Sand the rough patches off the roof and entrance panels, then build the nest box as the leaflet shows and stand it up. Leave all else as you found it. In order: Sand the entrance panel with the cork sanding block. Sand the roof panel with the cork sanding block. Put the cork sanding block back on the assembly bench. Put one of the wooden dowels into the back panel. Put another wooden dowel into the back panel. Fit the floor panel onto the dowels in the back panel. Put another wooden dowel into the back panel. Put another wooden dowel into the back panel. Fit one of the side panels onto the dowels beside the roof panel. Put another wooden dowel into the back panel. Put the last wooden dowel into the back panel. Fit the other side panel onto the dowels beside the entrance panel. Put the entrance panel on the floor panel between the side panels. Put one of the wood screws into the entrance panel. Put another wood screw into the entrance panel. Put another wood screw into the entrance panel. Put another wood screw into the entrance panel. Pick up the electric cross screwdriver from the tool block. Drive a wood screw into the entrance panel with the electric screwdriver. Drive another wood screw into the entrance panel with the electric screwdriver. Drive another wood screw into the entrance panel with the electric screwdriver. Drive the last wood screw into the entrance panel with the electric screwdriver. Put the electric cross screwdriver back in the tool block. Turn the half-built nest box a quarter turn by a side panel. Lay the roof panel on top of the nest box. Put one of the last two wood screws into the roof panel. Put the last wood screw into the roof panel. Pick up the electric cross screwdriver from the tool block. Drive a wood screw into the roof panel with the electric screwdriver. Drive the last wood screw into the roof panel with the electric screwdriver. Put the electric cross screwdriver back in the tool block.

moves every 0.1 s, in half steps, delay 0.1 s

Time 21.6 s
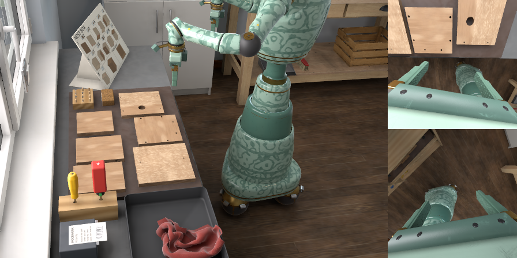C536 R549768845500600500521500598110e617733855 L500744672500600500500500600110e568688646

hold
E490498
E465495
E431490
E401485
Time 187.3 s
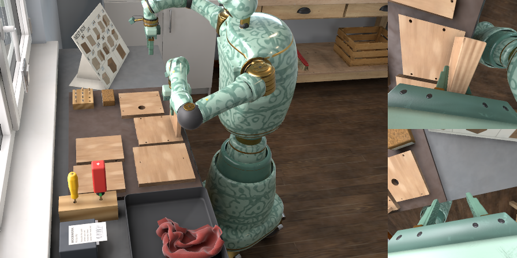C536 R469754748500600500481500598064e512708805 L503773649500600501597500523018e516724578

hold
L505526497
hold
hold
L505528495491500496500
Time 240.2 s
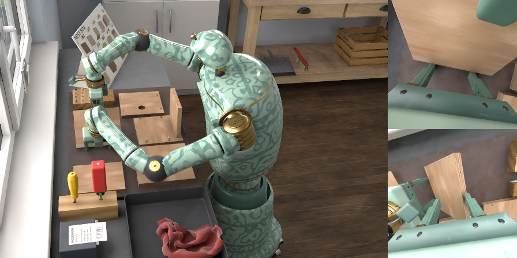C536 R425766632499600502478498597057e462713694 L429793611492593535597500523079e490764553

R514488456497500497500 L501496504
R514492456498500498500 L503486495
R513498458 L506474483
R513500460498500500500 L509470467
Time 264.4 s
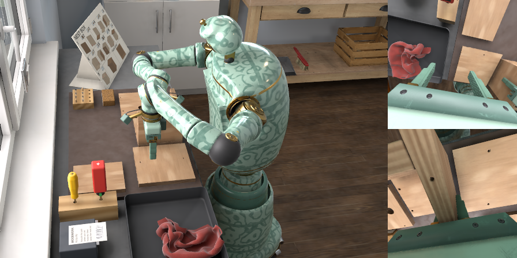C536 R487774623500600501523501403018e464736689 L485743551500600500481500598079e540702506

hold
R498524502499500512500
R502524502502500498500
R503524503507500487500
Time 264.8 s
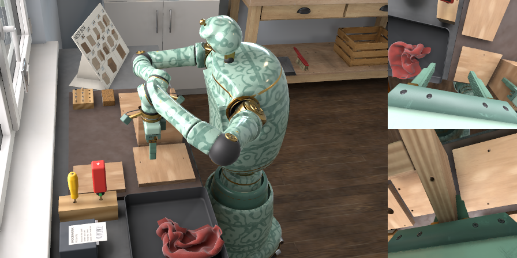C536 R487774623499600501523501403018e464736689 L485743551500600500481500598079e540702506

R505524503508500483500
R505524503505500487500
R503524503504500493500
R502524502502500498500
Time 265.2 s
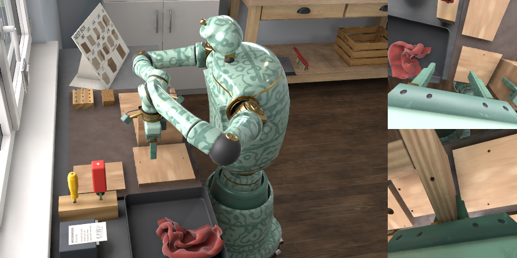C536 R487774623500600501523501403018e464736689 L485743551500600500481500598079e540702507

R502524502502500500500
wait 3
R502508502504500501526
R502496502506500501500
R502486500
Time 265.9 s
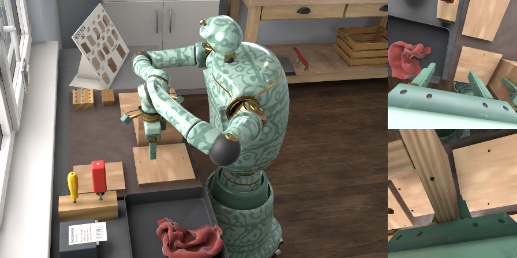C536 R486774623500600502523502403039e464735689 L485743551500600500481500598079e540702506

R504474501
R504444501e499454496
R502410498e499424494
R502392498e503406495
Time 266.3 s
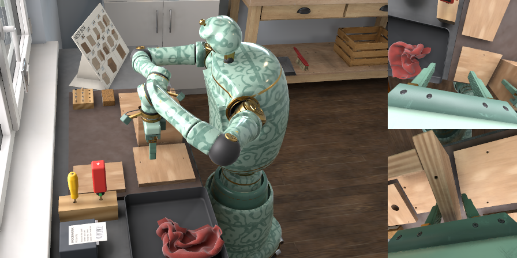C536 R487766623499600503523503403044e464724688 L485743551500600500481500598079e540701507

R502396498e507412497
R502434498e507444497
R502478500
hold
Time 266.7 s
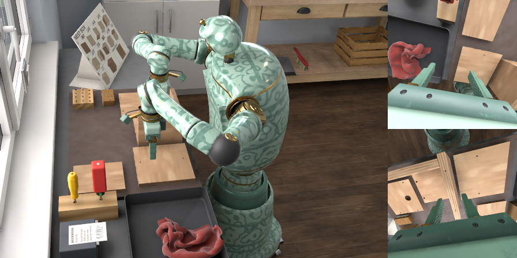C536 R487748623499600504523504403044e465711687 L485743551500600500481500598079e540702506

hold
hold
hold
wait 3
R487482514498514500478
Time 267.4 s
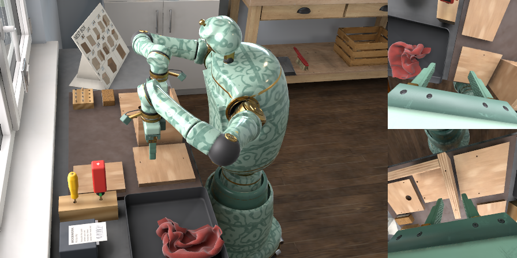C536 R487749623499600504523504403044e465711687 L485743551500600500481500598079e540702506

R471468529497532497500
R458480542495546495500
R451506547495552495500
R446520550497556495500
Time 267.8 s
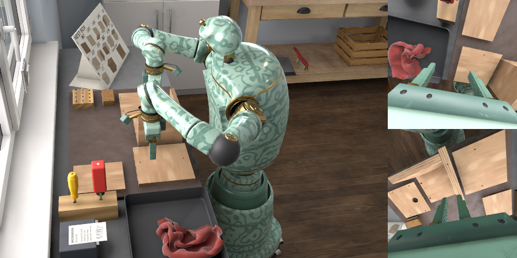C536 R480745629502600501498501400022e465709699 L485743551500600500481500598079e540702506

R446522550497556493500
R446520550495556493500
R446520550495554495500
R446520550497554495500e510528559
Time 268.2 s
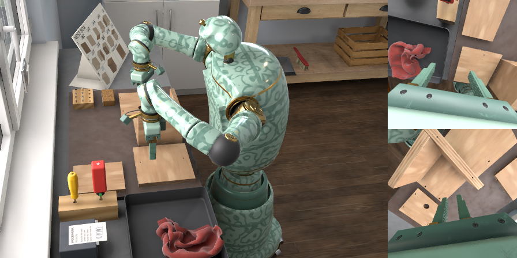C536 R469750640506600496459499409022e466712714 L485743551500600500481500598079e540702506

R446520550497556495500e512526556
R446522550495556495500e516520557
R444522549495556497500e519516555
R444520549495554497500e518518549
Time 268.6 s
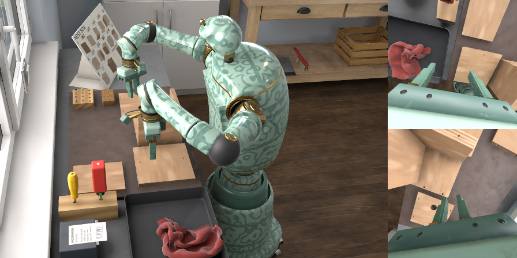C536 R459754649507599491429499429022e469716723 L485743551500600500481500598079e540702506

R444520549495556497500
R444520549494556499500
R444518549494554499500
R444520549494556499500
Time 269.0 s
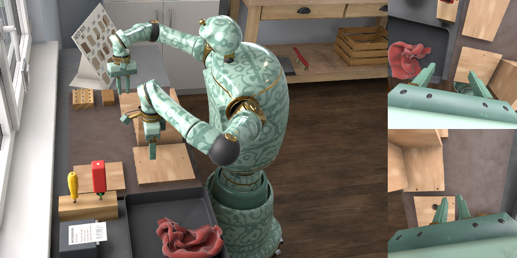C536 R446759661503599484405498468022e474720735 L485743551500600500481500598079e540702506

R444520549494556501500
R442520551494556501500
R442520551494556501500
R442520551493556503500
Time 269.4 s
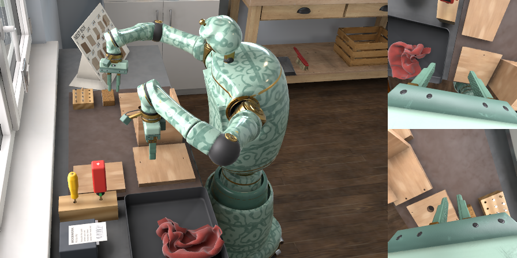C536 R434764671496598480400498509022e478723741 L485743551500600500481500598079e540702506

R442518551493554503500
R441518553493554503500
R442520551495556503500
R444520551495556505500
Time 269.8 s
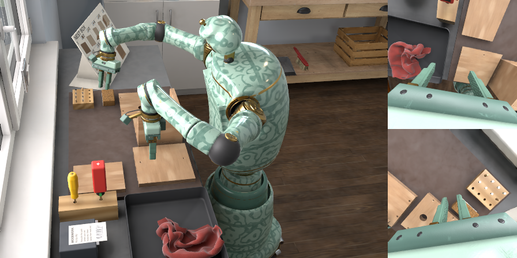C536 R423767681488597479410498542022e480725744 L485743551500600500481500598079e540702506

R443520553495556505500
R443518553493556505500
R441518553493556505500
R444518551495554505500
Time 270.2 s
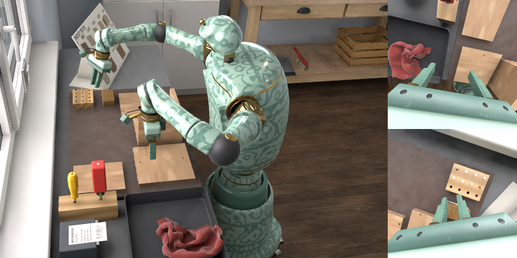C536 R410772693476596483438498579022e481727745 L485743551500600500481500598079e540702506

R444522551495554505500
R449532548495550505500
R456540542495544505500
R474528525497528503500
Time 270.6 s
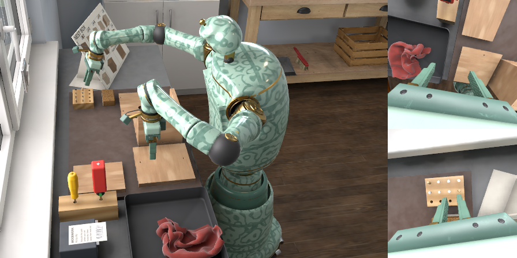C536 R400777703469594490468500595022e480729744 L485743551500600500481500598079e540702506

R492510508
hold
hold
hold
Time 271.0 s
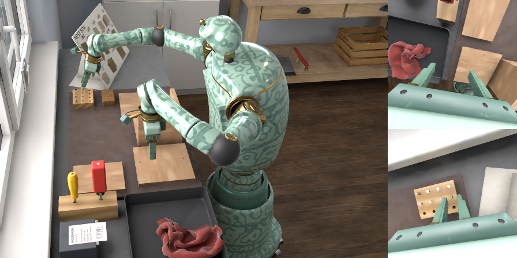C536 R396781706466594493480500598022e480730743 L485743551500600500481500598079e540702506

hold
R500496498
hold
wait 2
R497514495502498500500
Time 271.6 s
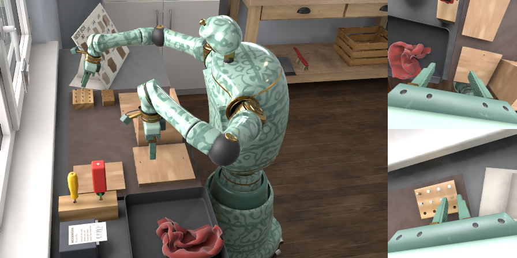C536 R396781706466594493480500598022e480730743 L485743551500600500481500598079e540702506

R495528493
R497532495500498498500
R498522500
hold
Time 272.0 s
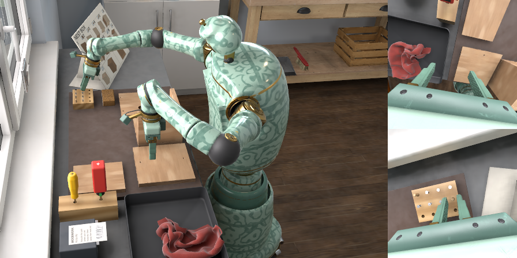C536 R395786705467594493479500598022e479732741 L485743551500600500481500598079e540702506

R502502500
hold
R502500500500500500478
hold
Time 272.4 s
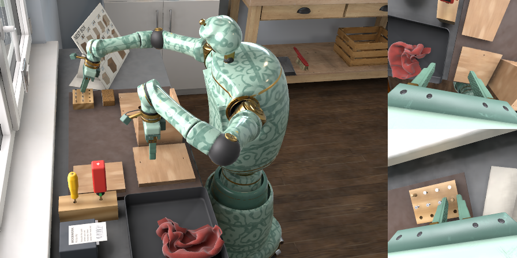C536 R396787705467594493478500598016e479733741 L485743551500600500481500598079e540702506

R500498500
hold
hold
hold
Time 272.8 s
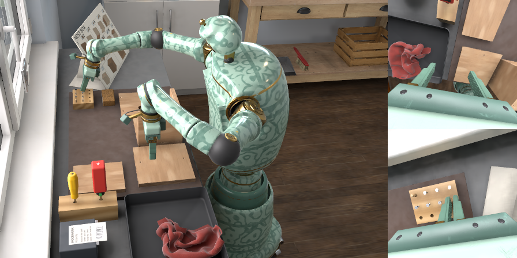C536 R395787705467594493479500598006e479733741 L485743551500600500481500598079e540702506

R502486500
R502476500
R502470500
R504468499500496500500
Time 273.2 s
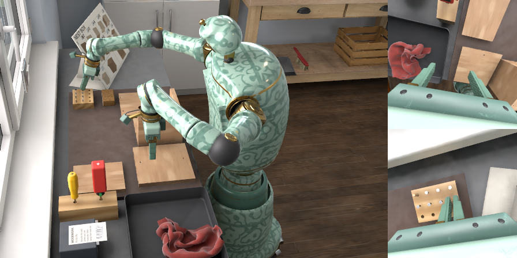C536 R396784705467594493478500598006e479731742 L485743551500600500481500598079e540702506

R521460490500482500500
R541456480500468500500
R557470473502454500500
R566490469502446500500
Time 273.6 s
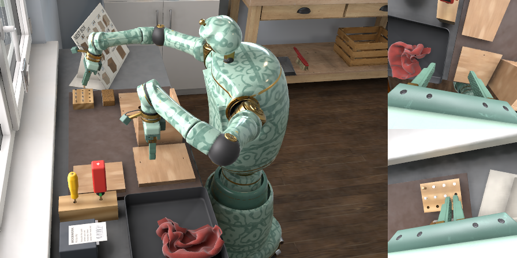C536 R401776702468594488463500593006e482729746 L485743551500600500481500598079e540702506

R568502468500442500500e530500533
R571504466500440500500
R573502467500442500500
R573504467500442498500
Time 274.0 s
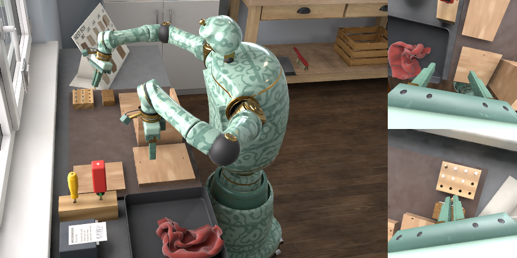C536 R413776697474594478433499574006e486729751 L485743551500600500481500598079e540702506

R572502469500442498500
R572504469500440498500
R574502469500440500500
R572502469500442500500
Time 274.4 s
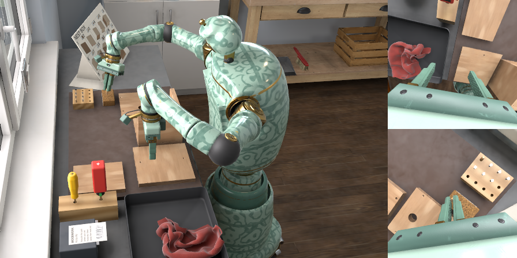C536 R430777689488594469406499535006e491730755 L485743551500600500481500598079e540702506

R574504471500442500500
R574504471500442498500
R574502471500442498500
R574502471500442498500
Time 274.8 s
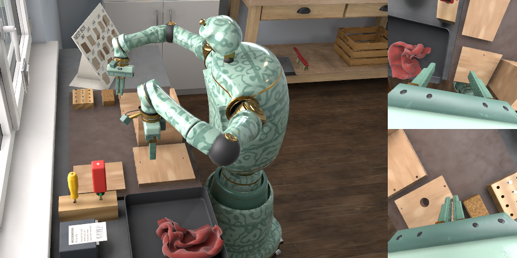C536 R445777683502594466400500494006e492731755 L485743551500600500481500598079e540702506

R574504471500440500500
R573504473500442500500
R573502473500442500500
R571502473502442500500e481498484
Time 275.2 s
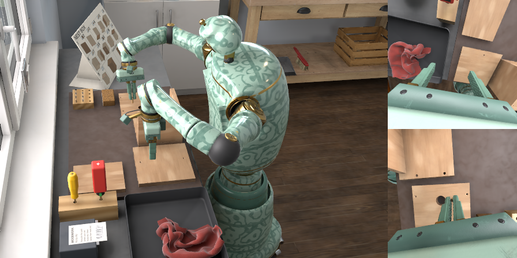C536 R460778677515594470411500454006e490732754 L485743551500600500481500598079e540702506

R571504473502442498500
R571502475500444498500
R571502475500442500500
R569504476500442500500
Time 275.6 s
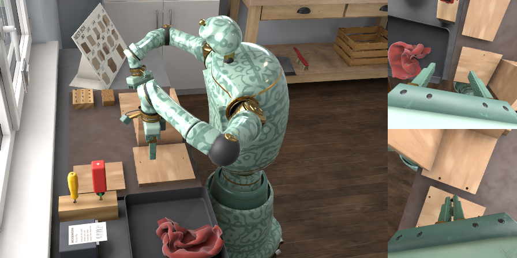C536 R473778672526594478434500425006e487733751 L485743551500600500481500598079e540702506

R566514478500446498500
R557522482500454498500
R535516489500472500500
R513506497
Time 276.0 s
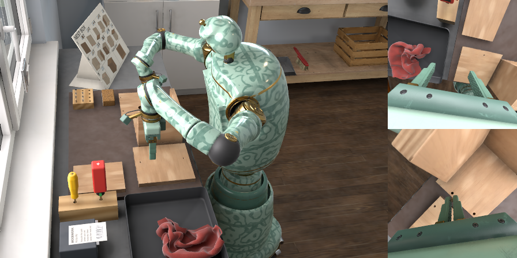C536 R487781667533594490471500404006e480736743 L485743551500600500481500598079e540702506

hold
R500500500500500500500
R500500500
R500510500
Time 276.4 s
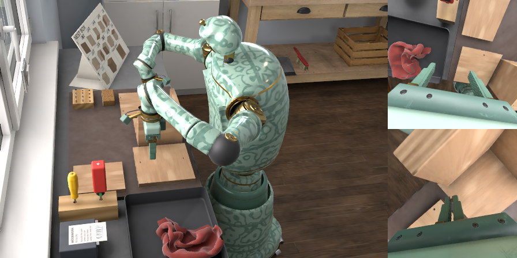C536 R488782667533594490472500404006e480736743 L485743551500600500481500598079e540702506

R500522502500502502500
R502520500
R504510499
hold
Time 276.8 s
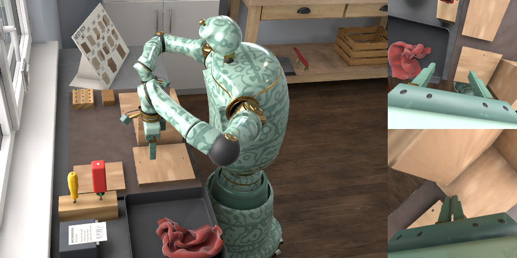C536 R488785667532594490471500404006e481738743 L485743551500600500481500598079e540702506

R504504499
R502506500
R500508500
R500506500
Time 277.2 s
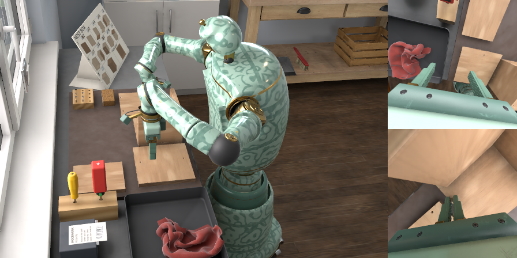C536 R488786666532594490471500404006e481739743 L485743551500600500481500598079e540702506

hold
R500500500500500500500
hold
hold
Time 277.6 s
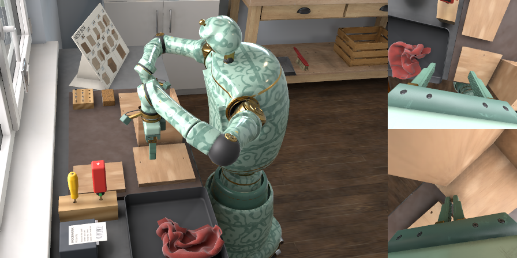C536 R488787666533594490471500404006e481739743 L485743551500600500481500598079e540702506

R502502500
R502502500500500500512
R502504500
hold
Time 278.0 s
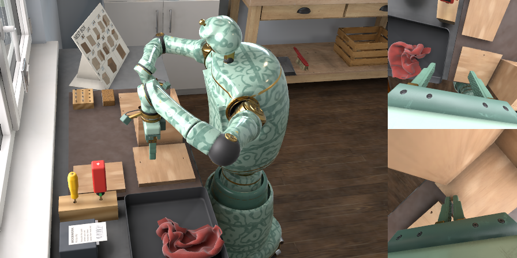C536 R488787666533594490471500404018e481740743 L485743551500600500481500598079e540702506

hold
R500494500502500502500
R500476500505500515500
R502458500507500526500
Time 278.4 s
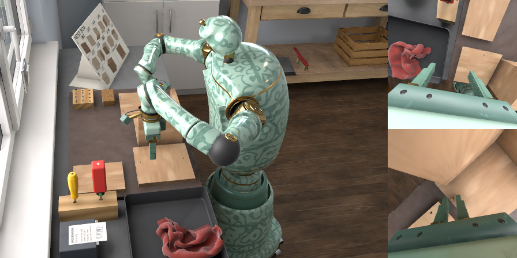C536 R488787666531595491471501404018e480738743 L485743551500600500481500598079e540702506

R502466500506500522500
hold
hold
R500500500500500498482
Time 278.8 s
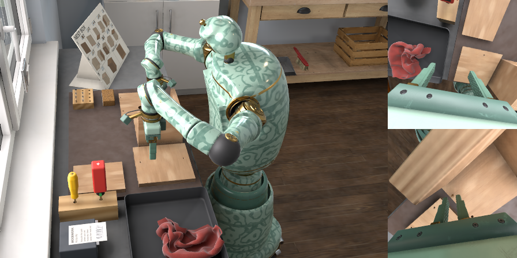C536 R488782666519598494471500404018e479734742 L485743551500600500481500598079e540702506

hold
hold
hold
R502502500
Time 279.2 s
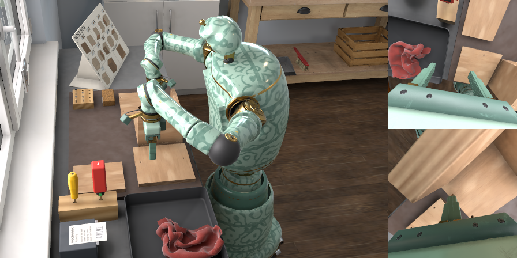C536 R488782666520598495471501404000e479734742 L485743551500600500481500598079e540702506

R502510500
R502522500
R500528500
R500526500
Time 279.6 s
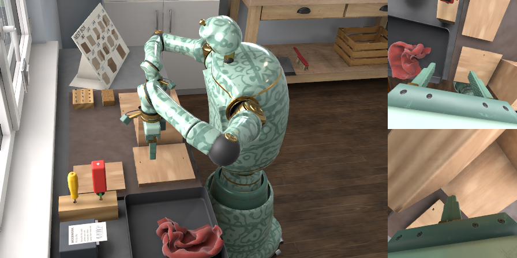C536 R488785666520598494471500404000e479736742 L485743551500600500481500598079e540702506

R500522500
hold
hold
hold
R502490500
